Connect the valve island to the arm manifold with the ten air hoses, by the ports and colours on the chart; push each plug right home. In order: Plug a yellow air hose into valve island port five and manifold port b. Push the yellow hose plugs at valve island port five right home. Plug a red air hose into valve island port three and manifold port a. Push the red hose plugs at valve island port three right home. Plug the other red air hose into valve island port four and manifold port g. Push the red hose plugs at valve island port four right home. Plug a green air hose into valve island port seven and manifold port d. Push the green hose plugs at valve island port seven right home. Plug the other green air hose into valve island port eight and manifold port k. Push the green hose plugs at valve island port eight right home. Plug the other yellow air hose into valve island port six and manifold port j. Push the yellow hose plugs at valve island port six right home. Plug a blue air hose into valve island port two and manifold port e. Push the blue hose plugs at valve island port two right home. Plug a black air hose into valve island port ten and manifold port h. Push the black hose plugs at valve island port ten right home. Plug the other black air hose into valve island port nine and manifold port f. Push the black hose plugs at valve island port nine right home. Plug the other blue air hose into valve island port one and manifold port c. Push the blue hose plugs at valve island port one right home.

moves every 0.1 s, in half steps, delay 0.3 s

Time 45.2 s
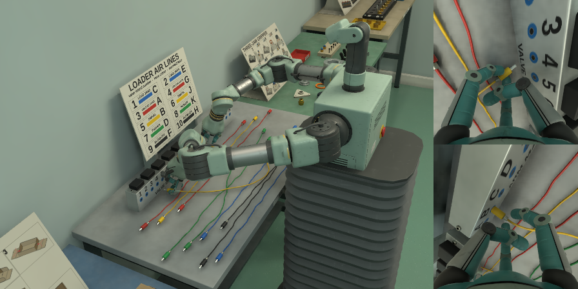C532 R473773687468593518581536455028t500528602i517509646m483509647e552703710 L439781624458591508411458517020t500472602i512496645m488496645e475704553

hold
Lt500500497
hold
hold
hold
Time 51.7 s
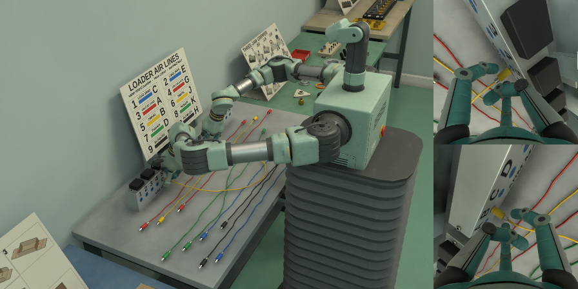C532 R473773687468593518581536455028t500528602i517509646m483509647e552702710 L436772628466592519420461545033t500472602i520490644m480490644e474698551

Lt500500501
hold
Lt500500502
hold
hold
L508496496498500499500
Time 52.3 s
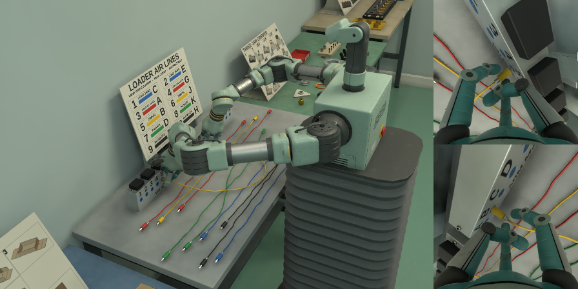C532 R473773687468593518581536455028t500528602i517509646m483509647e552702710 L436772628466592519420461545028t500472601i517491646m483491646e474698551

L512496494
L519496489498500496500
L522496489498500496500
L519496489498500496500
L516498493
hold
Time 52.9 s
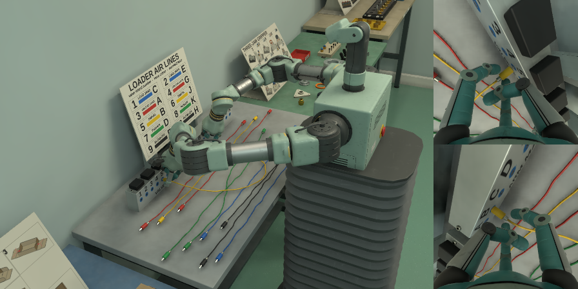C532 R473773687468593518581536455028t500528602i517509646m483509647e552703710 L437772627467592518419462545028t500472603i517491646m483491646e474698550

hold
hold
hold
hold
hold
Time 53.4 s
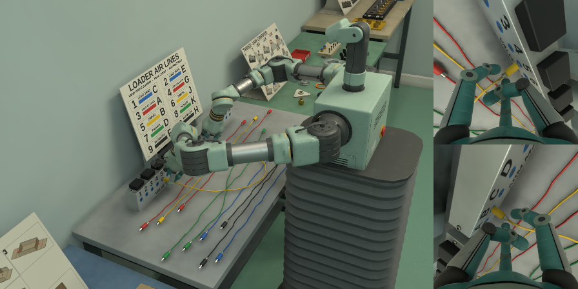C532 R473773687468593518581536455028t500528602i517509646m483509647e552703710 L439773626468593518419464546028t500472603i517491646m483491646e474698549

Li491504501m508505501
Li482509490m518510490
Li482510490m518510490
Li483510489m518510489
L502494501500500500500i482507488m518507488
Li481505488m519505488
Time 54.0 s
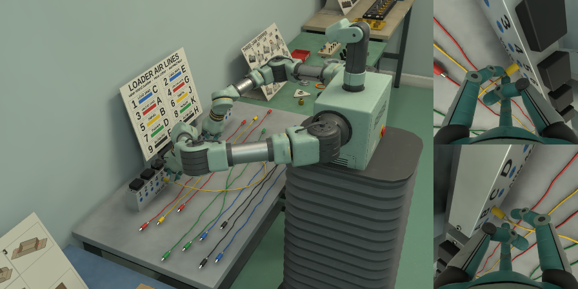C532 R473773687468593518581536455028t500528602i517509646m483509647e552703710 L439773626468593518419464546017t500472603i510495645m490496645e474698549

Lt500500499
Lt500500498
hold
hold
hold
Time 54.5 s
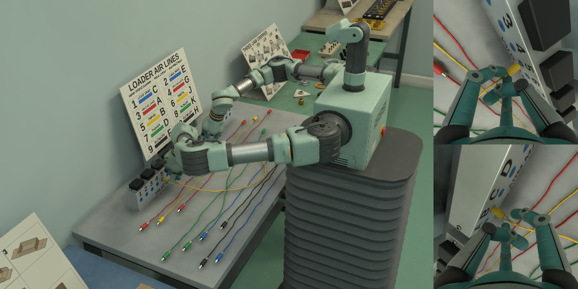C532 R473773687468593518581536455028t500528602i517509646m483509647e552703710 L439773626469593517419464546015t500472601i509498643m491498644e474698550

hold
L493490505
L488490508
L483488512
L477486515
L476486517
L472486519
L472486519
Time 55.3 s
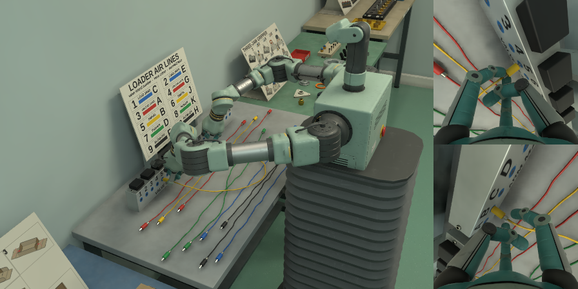C532 R473772687468593518581537455028t500528602i517509646m483509647e552703710 L439773626469594517418465546016t500472601i509496643m490495644e474698551

L472488516
L475488515
L481490511t500500501
L497494503t500500502
L512498494
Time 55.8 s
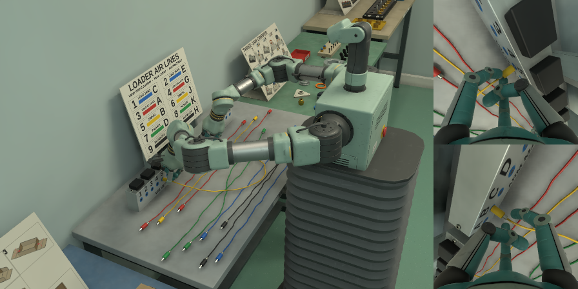C532 R473772687468593518581537455028t500528602i517509646m483509647e552703710 L436772628470594517418466546022t500472601i509489644m490489645e474698553

L519500489
L522500489m519512487
L516498493
hold
hold
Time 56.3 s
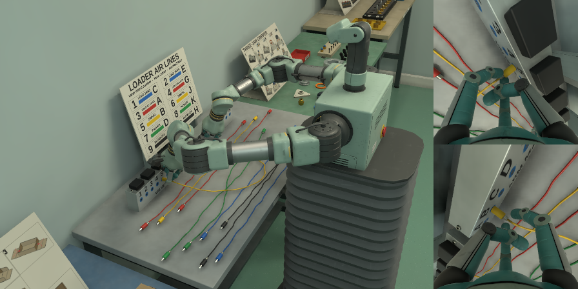C532 R473773687468593518581536455028t500528602i517509646m483509647e552703710 L437772627469594517418465546017t500472603i509494643m490494644e474698551

hold
hold
hold
Li509495499m492495499
Li508495499
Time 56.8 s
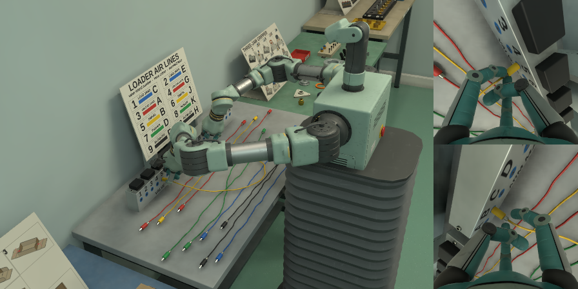C532 R473773687468593518581536455028t500528602i517509646m483509647e552702710 L438773627468593518419464546015t500472603i509499643m491499644e474698550

Li508494499m492494499
Li511493502m490493501
Lt500500499i504495504m497496503
Lt500500498i500497504m500498504
Lm503500503
Li497500502
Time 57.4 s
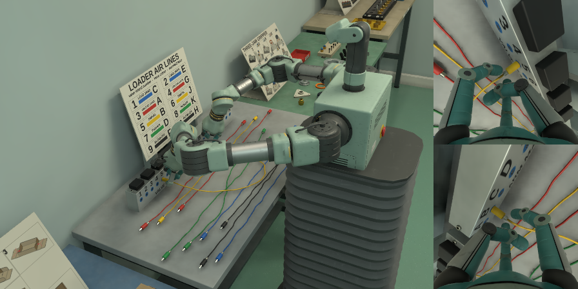C532 R473772687468593518581537455028t500528602i517509646m483509647e552702710 L439772626468593518419464546030t500472603i519492642m481492643e474698550

hold
Lt500500501
hold
hold
R507476498500504500500 L507478498500496500500t500500501
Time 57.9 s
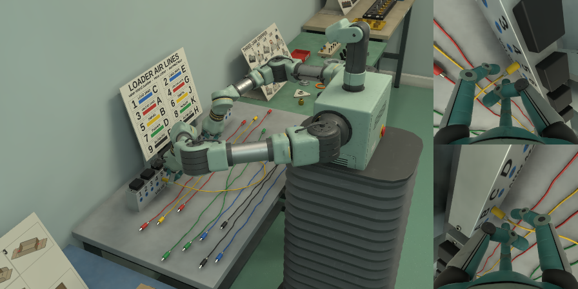C532 R473773687468593518581536455028t500528602i517509646m483509647e552703710 L439772627469593518419464546029t500472601i517490646m483491646e474698550

R514456501500510500500 L512458494500490500500
R536440522500526500500 L519440487502476501500
R562438550502542501500 L525436479500462503500
R587454580502556501500 L526450475500448503500
R599472601502564501500 L527470473500442503500
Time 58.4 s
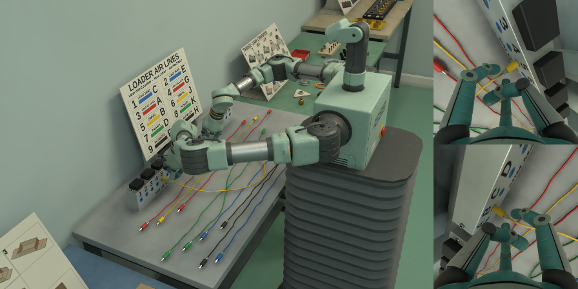C532 R474768688469593519579536451028t500528602i517509646m483509647e553699711 L440768626468593517417464542029t500471602i517490647m483491646e474695549

R606488614502566501500 L526486475500438503500
R608496618502568501500 L524494473500438503500
R609498619502568501500 L524496473500436503500
R609498619503568503500 L525496472499436502500e500492528
R609496619504568501500 L525496472497436503500
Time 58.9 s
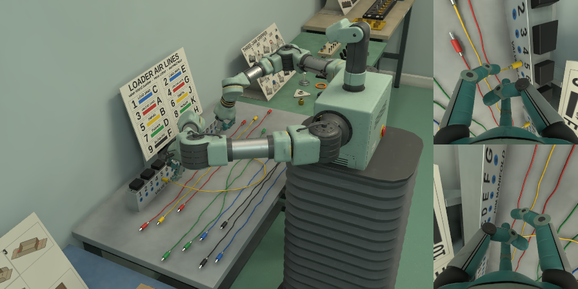C532 R492763705478593531555538425028t500528602i517509646m483509647e565695722 L444763621462593505408462510029t500472602i517490647m483491646e474691550

R609496619503568500500 L524496470497436503500
R608498621503570500500 L525498469497436503500
R609500619503570500500 L524500470500436503500
R608502618503568500500 L524502470499436502500
R608504618504568498500 L524506470497434503500
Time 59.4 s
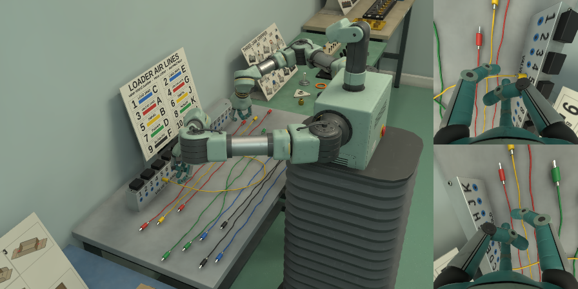C532 R510763726491592538521539410028t500528602i517509646m483509647e578694730 L448762615462592490411461476029t500472602i517490647m483491646e474690553

R606508617504568498500 L524510470497432503500
R603514614504566498500 L523516472497430503500
R593526604503560500500 L518526471497434503500
R578534589503552500500 L511534470499442502500
R555542565503538500500 L503542471499458502500
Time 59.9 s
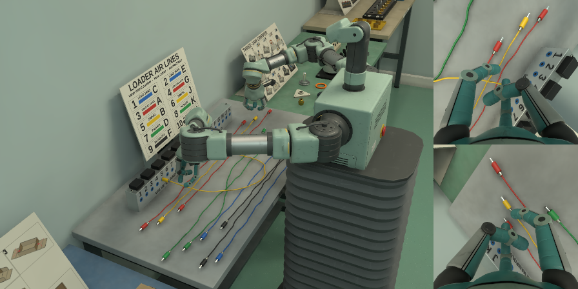C532 R532764751511591540477541412028t500528602i517509646m483509647e595695736 L452764609469591472432459439029t500471602i517490647m483491646e474692557

R537542543503526500500 L496544473500472500500
R521534525503516500500 L494538479500484500500
R513522513 L495526483
R506510505 L498512490500496500500
R503504500500502500500
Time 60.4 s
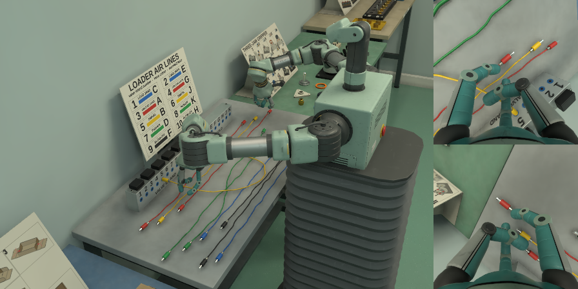C532 R543771763520591537456542421028t500528602i517509646m483509647e600699737 L453771605477591464452458423029t500471602i517490647m483491646e474697558

hold
hold
hold
hold
hold
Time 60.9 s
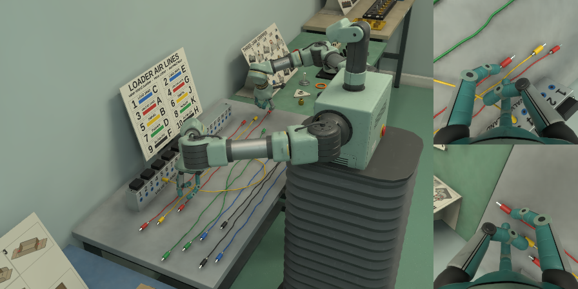C532 R544774765522591536454542422028t500528602i517509646m483509647e600701737 L453773604479591464454458422029t500471602i517490647m483491646e474699558

L503498497
R501496496 L501498496
R499496494
hold
hold
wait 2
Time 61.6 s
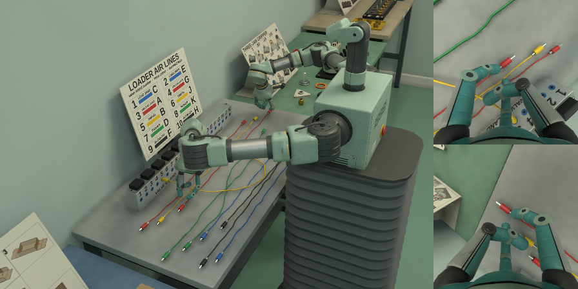C532 R544774764522591536454542422028t500528602i517509646m483509647e599701737 L453773603478591464454458422029t500472602i517490647m483491646e474699558

R507504508500498500500 L494508482500498500500
R513514516500496500500 L487518469500496500500
R515526520 L485530465
R511532514 L487538471
R508532509 L494536482500498500500
R505526504 L498530490
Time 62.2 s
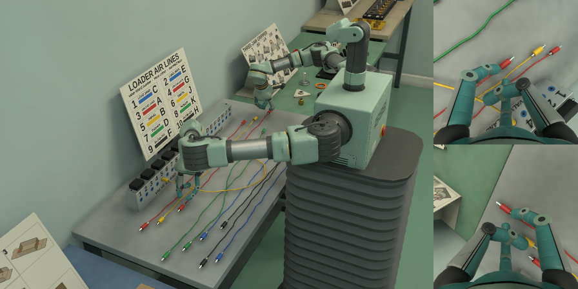C532 R545775766521591536454542422028t500528602i517509646m483509647e600702737 L452775601479591463455458422029t500472602i517490647m483491646e474700555

R503516500
hold
hold
Li499500500
hold
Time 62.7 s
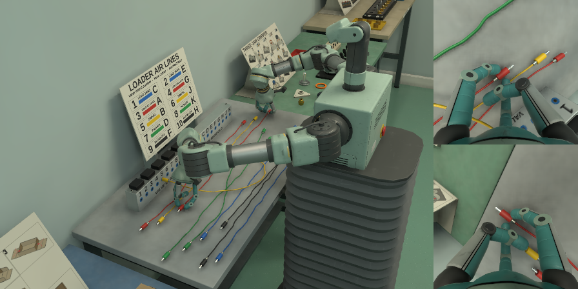C532 R546781768521591536455542421028t500528602i517509646m483509647e600705737 L450781598480591463456458421029t500471602i517490647m483491646e475704555

hold
Li494504501m507503501
Li487508493m513507493
Li487507493m513507493
Li489506493m513507492
Lm515504492
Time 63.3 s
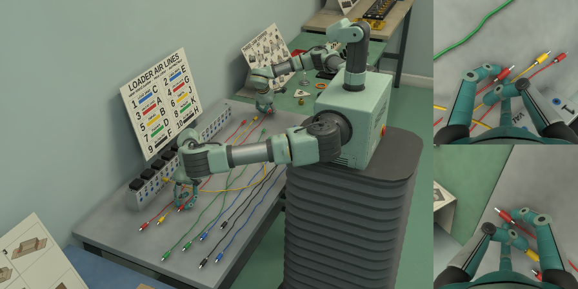C532 R546781768521591536455542421028t500528602i517509646m483509647e600705737 L450781598480591463456458421025t500471602i514492647m485492647e475704555

Lm516501492
Lm514500493
Lt500500499i488501495
hold
hold
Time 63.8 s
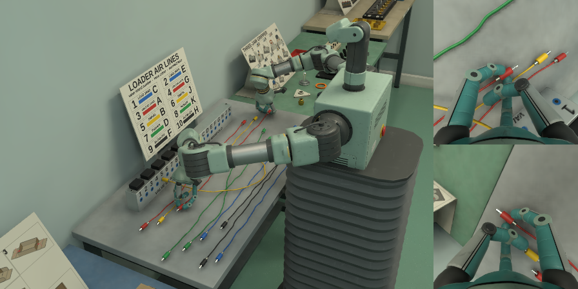C532 R546781768521591536455542421028t500528602i517509646m483509647e600705737 L450781598480591463456458421019t500472603i513498645m489497643e475704555

hold
Ri493497500m506497500
Ri487493493m513493493
Ri487493493m513493493
Ri487493492m513493492
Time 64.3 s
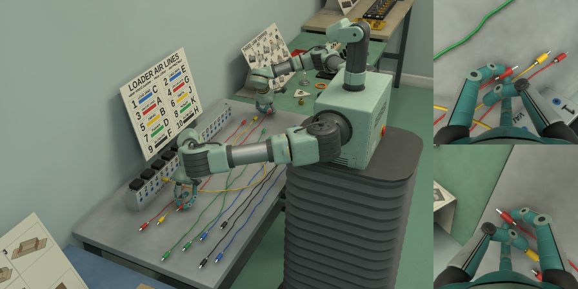C532 R546781768521591536455542421028t500528602i517509646m484509647e600705737 L450781598480591463456458421019t500472602i514498645m490496643e475704555

Ri486495492m514495492
Ri486497492m514497492
Rt500500498
hold
hold
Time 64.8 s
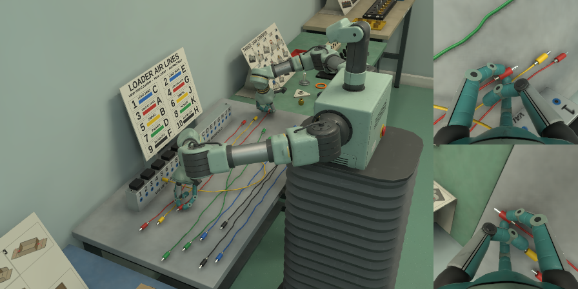C532 R546781768521591536455542421018t500528602i511502643m489503644e600705737 L450781598480591463456458421019t500472601i514498645m490496643e475704555

hold
hold
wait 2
R504476495 L505476497
R509452489 L512452494
R529414474 L534414486
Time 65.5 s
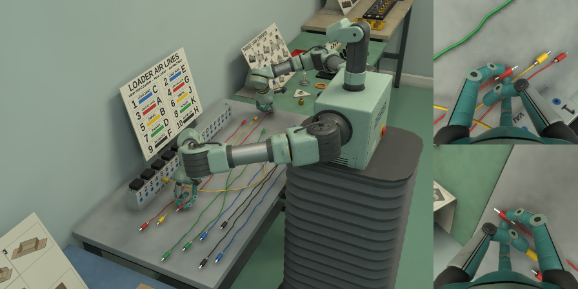C532 R546781768521591536455542421018t500528600i511502643m489503644e600705737 L450781598480591463456458421019t500472602i514498645m490496643e475704555

R554390456 L563390474
R593396436 L600396452
R628420421 L632418429
R654452411 L654452414
R665472404 L665472404
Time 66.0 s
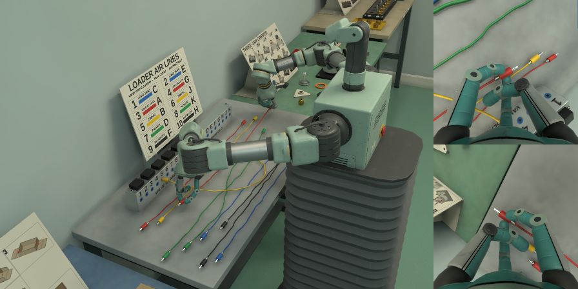C532 R550769764521591537455542421018t500528600i511502643m489503644e609697739 L455769597479591463455458421019t500472601i514498645m490496643e474695549

R669484400500498497500 L668484404495498496500
R663484398500496497500 L664484406492498491500
R631464395495490496500 L639466420485500480500
R584444396491482495500 L603446439480506471500
R504438406489466494500 L540440473488522477500
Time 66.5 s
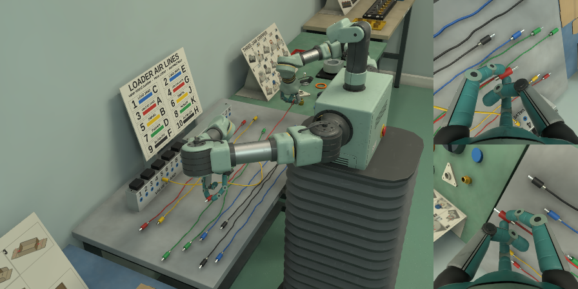C532 R578761748520591537455542421018t500528601i511502643m489503644e637693738 L484761581479590463456457421019t500472601i514498645m490496643e475692538

R430446415492454494500 L481446505500542487500
R374462424497442497500 L436462531513558503500
R346474427502438501500e333472522 L414474543520566511500
R336482429503434505500 L404484548518566512500
R336488429505434507500 L403488550514564511500
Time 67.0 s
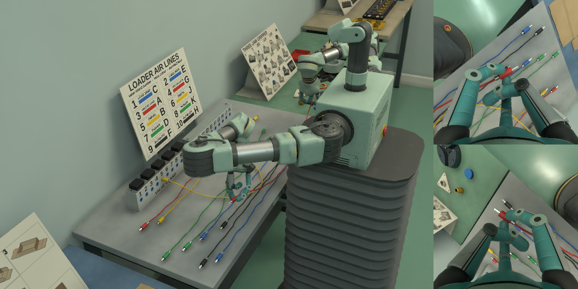C532 R585753730516592537471540413018t500528600i511502643m489503644e636691738 L496752574484590459442458430019t500472601i514498645m490496643e476686535

R335492431503436505500 L402492552509562508500
R332496431502436504500 L400496553507560503500
R330502430499438502500 L400502553504558501500e503496490
R330504427499438502500 L400506553503556500500
R334510422497440500500 L403510550501556498500
